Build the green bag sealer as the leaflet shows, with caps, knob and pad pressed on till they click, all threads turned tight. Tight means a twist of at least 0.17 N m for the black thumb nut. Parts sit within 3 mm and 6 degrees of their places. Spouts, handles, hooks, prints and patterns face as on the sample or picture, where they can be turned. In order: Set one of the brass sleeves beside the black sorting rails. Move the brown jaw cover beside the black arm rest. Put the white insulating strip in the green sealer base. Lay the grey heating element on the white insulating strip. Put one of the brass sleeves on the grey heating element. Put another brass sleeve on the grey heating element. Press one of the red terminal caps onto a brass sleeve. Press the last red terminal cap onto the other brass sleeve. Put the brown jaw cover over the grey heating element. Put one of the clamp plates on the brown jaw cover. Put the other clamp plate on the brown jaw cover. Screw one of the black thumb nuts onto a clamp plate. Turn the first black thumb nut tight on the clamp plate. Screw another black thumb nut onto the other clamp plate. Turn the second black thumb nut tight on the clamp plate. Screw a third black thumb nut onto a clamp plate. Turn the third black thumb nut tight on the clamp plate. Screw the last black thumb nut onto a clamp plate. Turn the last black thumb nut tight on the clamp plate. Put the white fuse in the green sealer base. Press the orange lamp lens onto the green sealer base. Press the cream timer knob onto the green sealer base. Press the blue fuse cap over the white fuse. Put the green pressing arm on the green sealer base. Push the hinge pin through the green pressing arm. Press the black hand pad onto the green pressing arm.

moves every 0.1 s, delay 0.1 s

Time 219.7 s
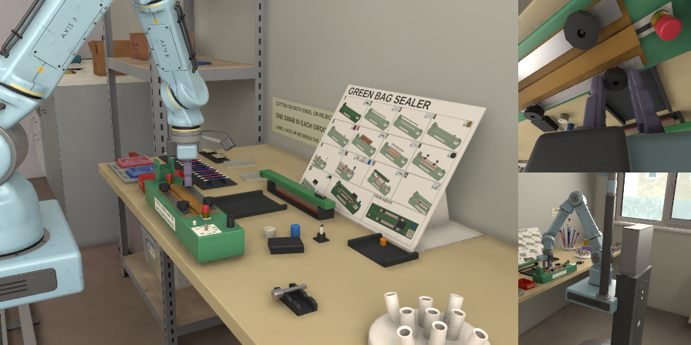C516 R461587523501600500495500600023e439469482

R494501502500555500500
R495501503500556500500
R496501504500555500500
R496501505500556500500
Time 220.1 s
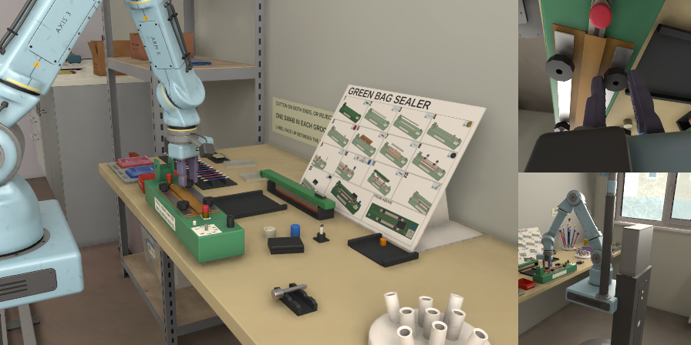C516 R459587524501600500569500572023e433467489

R497501506500556500500
R499501506500556500500
R500501506500555500500
R501501506500555500500
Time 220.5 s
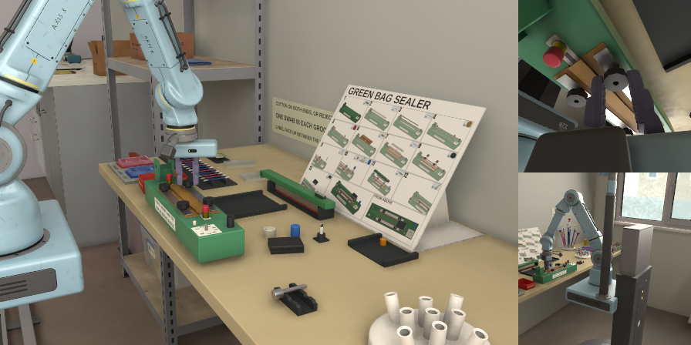C516 R458587526501600500600499496023e428466496

R502501506500555500500
R503501505500555500500
R504501504500555500500e488504520
R505501503500555500500
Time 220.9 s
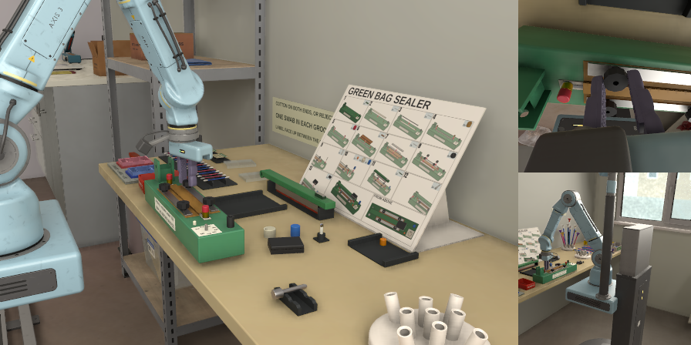C516 R458587528501600500571499430023e423467503

R505501502500555500500
R506501501500555500500
R506501500500555500500
R505501498500555500500
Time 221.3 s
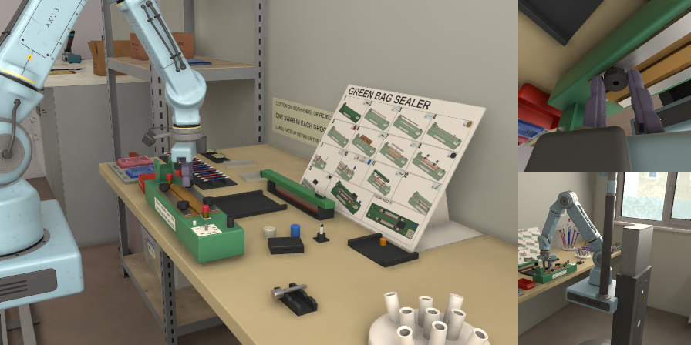C516 R461587529501600500485500401023e418468511

R505501497500555500500
R504501496500555500500
R503501496500555500500
R502501495500555500500
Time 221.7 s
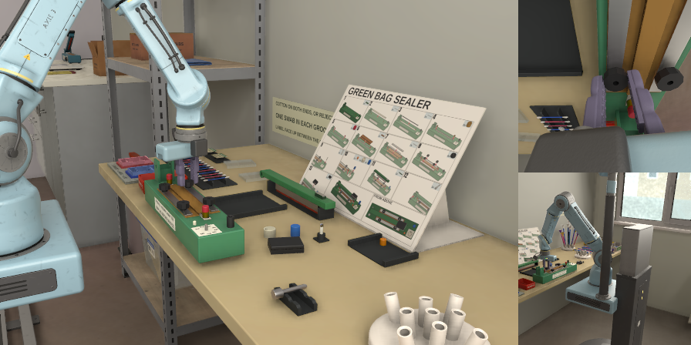C516 R463587528500600500416500445023e414471518

R501501495500555500500
R500501494500555500500
R499501495500555500500
R497501495500554500500
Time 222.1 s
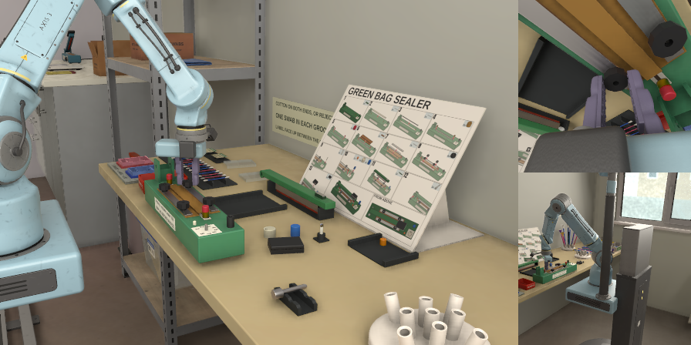C516 R463587526500600500401501516023e409475526

R496501496500554500500
R495501496500555500500
R495501497500551500500
R497501499500531500500
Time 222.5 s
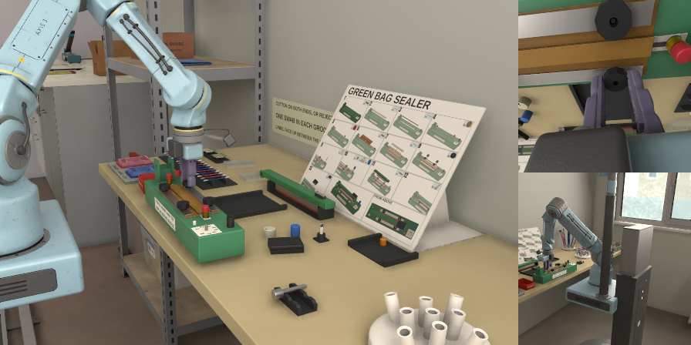C516 R462587524501600500455500589023e402481536

R499501500500511500500
hold
hold
R500501500500499500510
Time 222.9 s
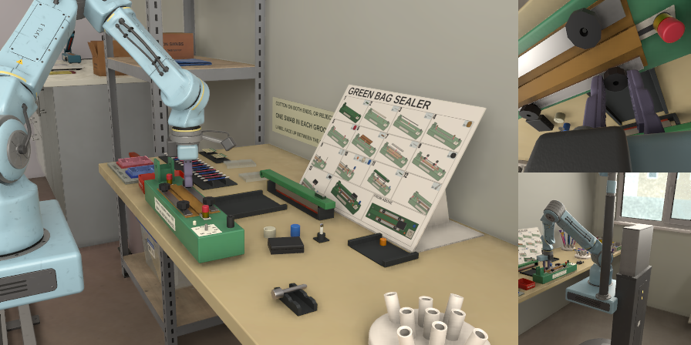C516 R461587523501600500482500598023e400484539

R500501500500499500507
hold
hold
R500500500500496500500
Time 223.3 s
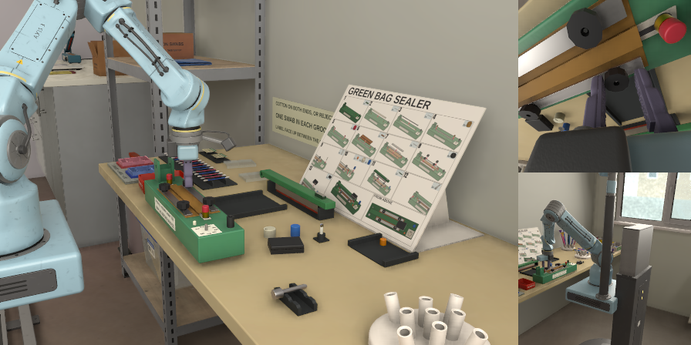C516 R461587523501600500481500598030e400484539

R503500500500477500500
R505500500500456500500
R506499502500447500500
R505499505500445500500
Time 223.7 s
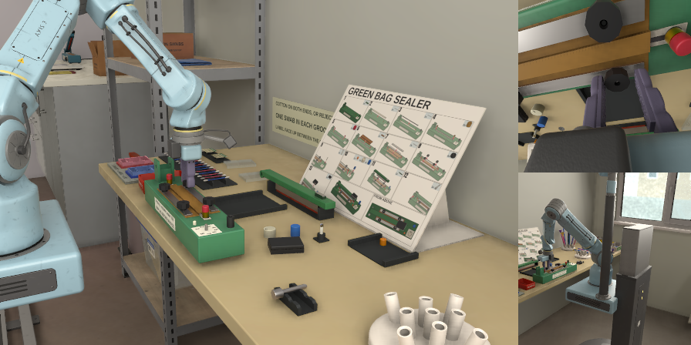C516 R462587523501600500449500586030e403481535

R504500506500446500500
R503500506500446500500
R501500506500446500500
R500500507500445500500
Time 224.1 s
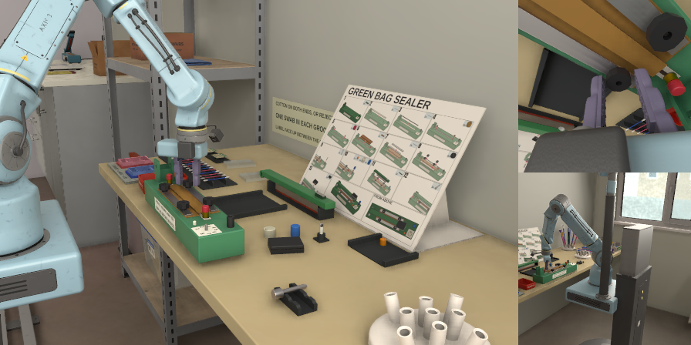C516 R464587525501600500402501520030e410475526

R498500507500446500500
R497500506500446500500
R496500505500446501500
R495500505500445501500
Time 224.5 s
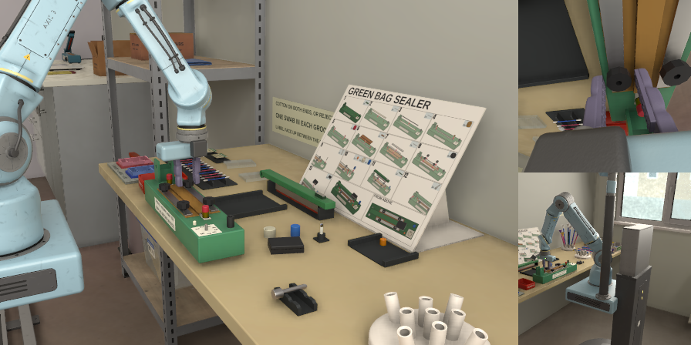C516 R463587528501600500419501441030e415471518

R494500503500446500500
R492500501500446500500
R493499500500446500500
R493500499500446500500
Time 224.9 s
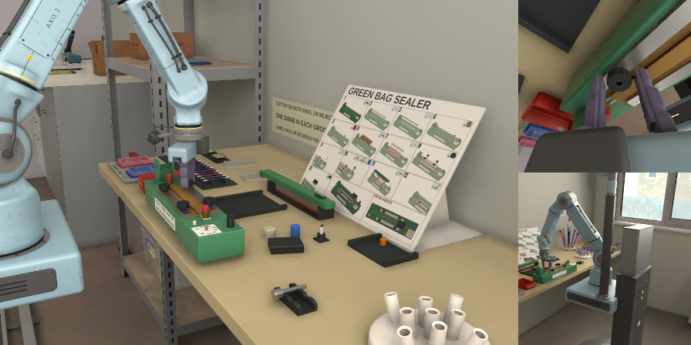C516 R461587530500600500480500402030e419468511

R494500497500446500500
R494500496500446500500
R495500495500446500500
R496500494500445500500
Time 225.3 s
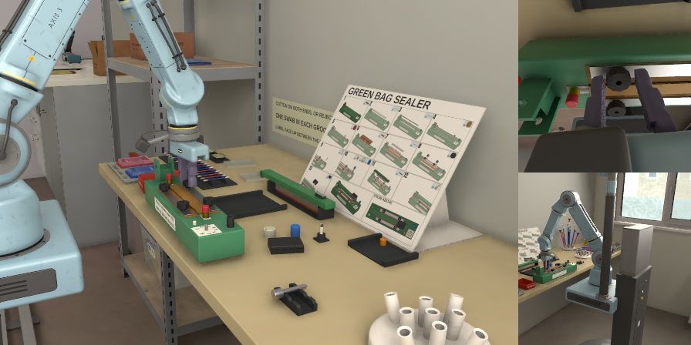C516 R458587529500600500567499426030e423467504

R498500493500446500500
R499500494500447500500
R500500494500446500500
R502500493500446500500
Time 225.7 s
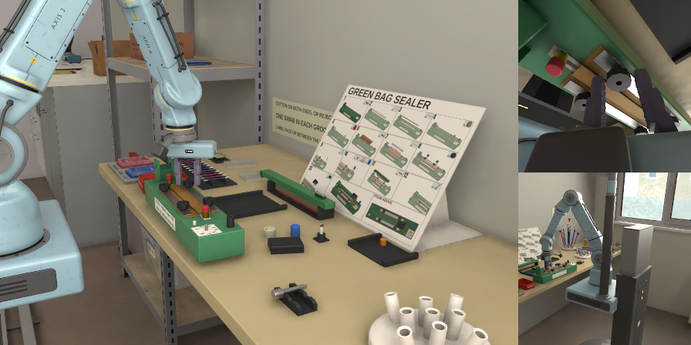C516 R457587526501600499600499500030e428466496

R503500493500446500500
R504500494500445501500
R505500496500446501500e513503485
R507500497501446500500
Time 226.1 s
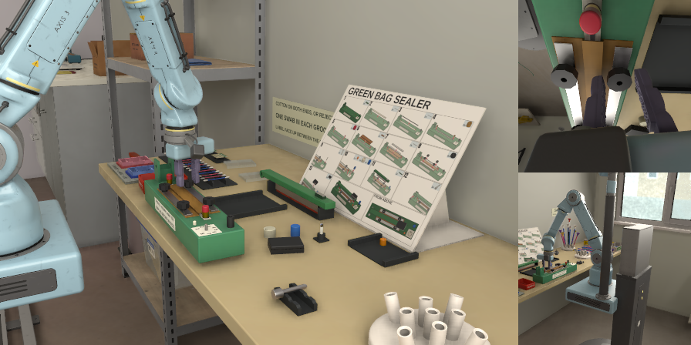C516 R458587523501600499567500575030e433467488

R507500498500446500500
R507500499500449500500
R505501502500461500500
R503500503500474500470
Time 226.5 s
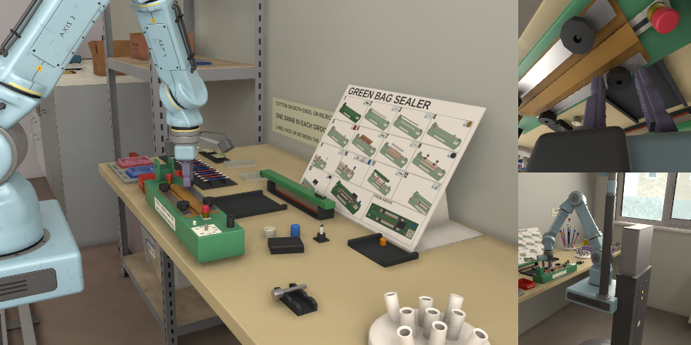C516 R461587522501600499492501600030e439469482

R501500502500487501500
hold
hold
hold
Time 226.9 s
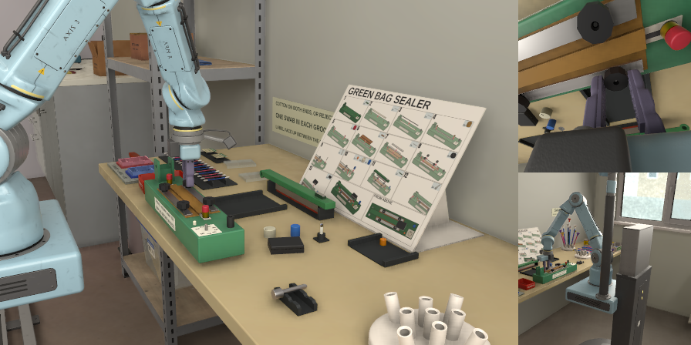C516 R462587523500600499467501594024e442470480

hold
R499500499500505500500
R497501499500524500500
R495501499500545500500
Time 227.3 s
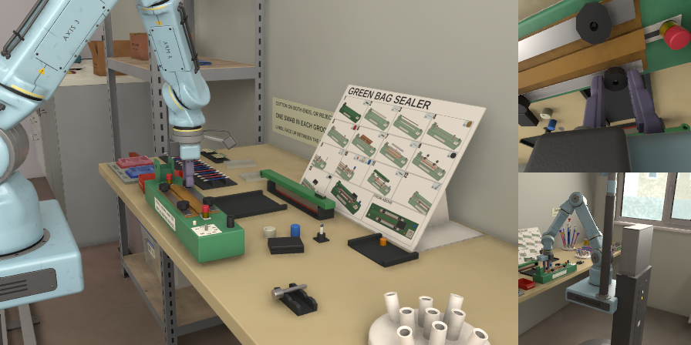C516 R462587523500600500470500595023e441470480

R494501500500554500500
R494501501500557500500
R494501502500557500500
R495501503500556500500
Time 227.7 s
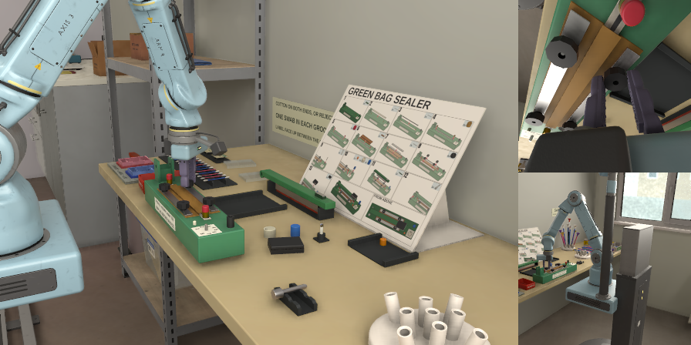C516 R460587523500600500543500590023e436468486

R496501505500556500500
R496501505500556500500
R498501506500557500500
R499501506500556500500
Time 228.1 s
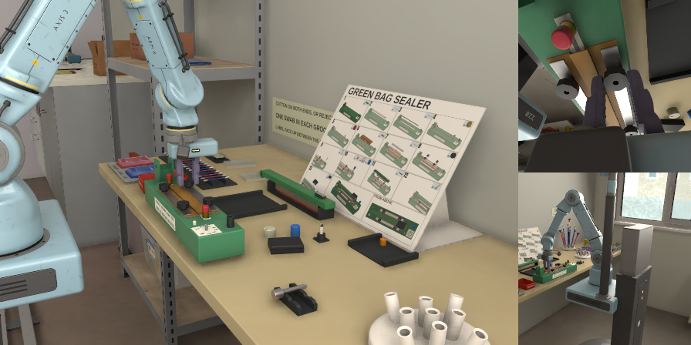C516 R458587525500600500596500528023e430466493

R500501506500556500500
R502501506500556500500
R503501506500557500500
R504501505500557500500
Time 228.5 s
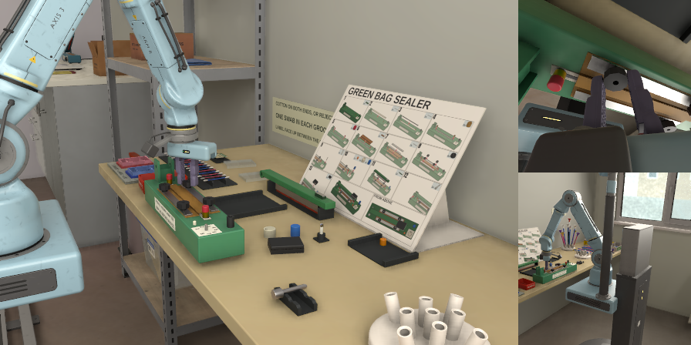C516 R458587527501600500585500447023e425466500

R505501504500556500500
R505501503500555500500e488505520
R506501502500556500500
R506501500500556500500
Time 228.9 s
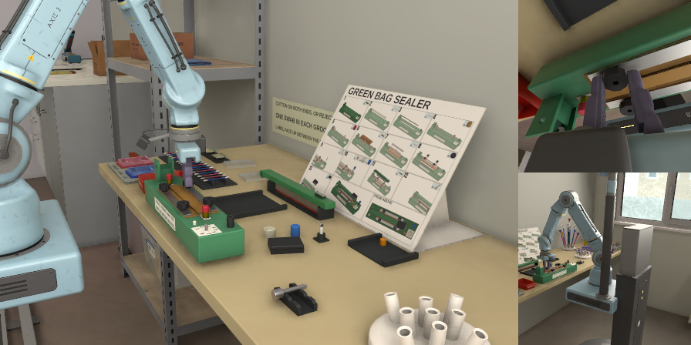C516 R460587529501600500516500401023e420468508

R506501499500557500500
R506501498500557500500
R505501497500557500500
R504501496500556500500
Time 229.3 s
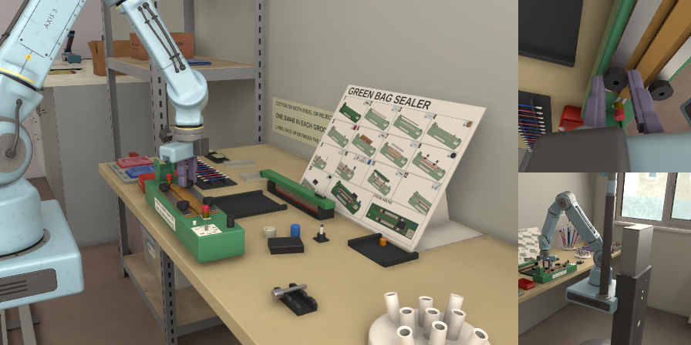C516 R462587528500600500437500423023e416470516

R503501495500556500500
R502501494500557500500
R500501494500556500500
R499501494500556500500
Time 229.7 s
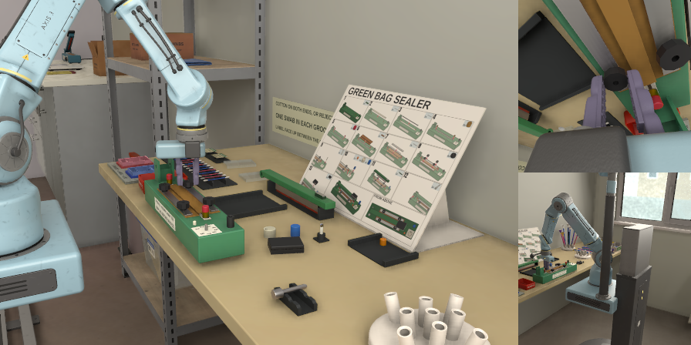C516 R463587527500600500401500485023e411473523

R498501494500556500500
R497501495499556500500
R496501496499556500500
R495501497499556500500
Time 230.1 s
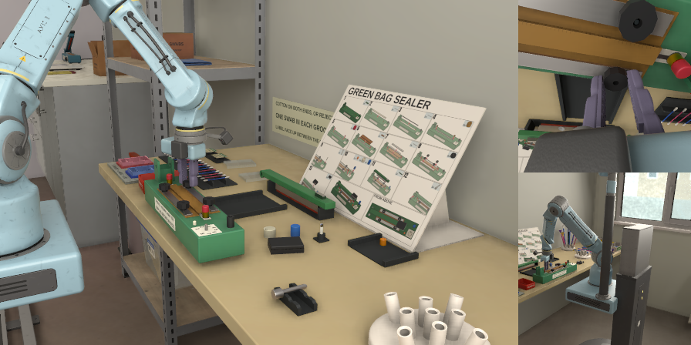C516 R463587524500600500431500572023e405478532

R494501498499556500500
R494501499500554499500
R496501500500535499500
hold
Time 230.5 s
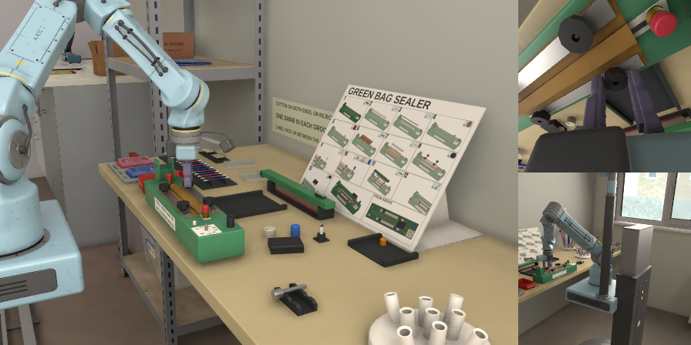C516 R461587523500600500495500600023e398487542

hold
hold
R499501500500502500510
R499501500500502500506
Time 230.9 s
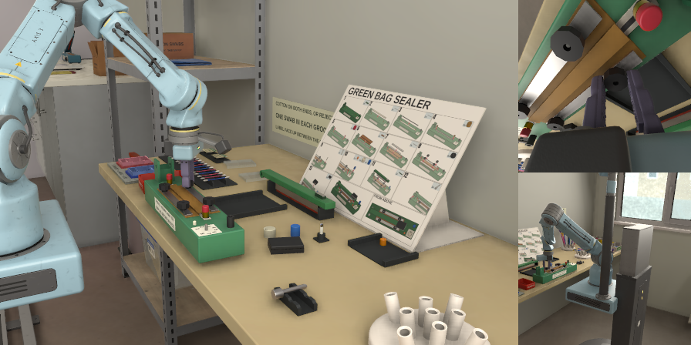C516 R460587523501600500514500599023e397488543

hold
hold
R500499500
R500498499
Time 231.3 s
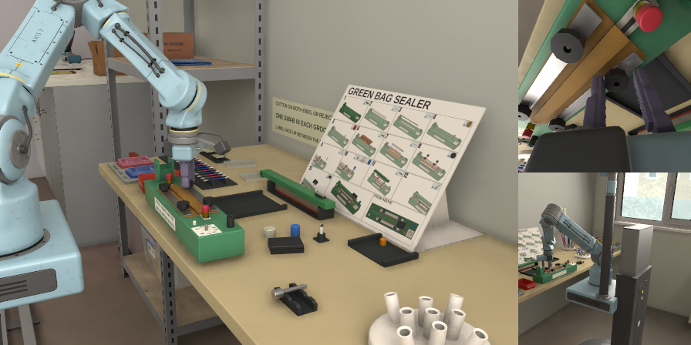C516 R460587523501600500516500599029e396488543

R501494497
R504488497500498500500
R514485493500490500483
R530487486500476500500
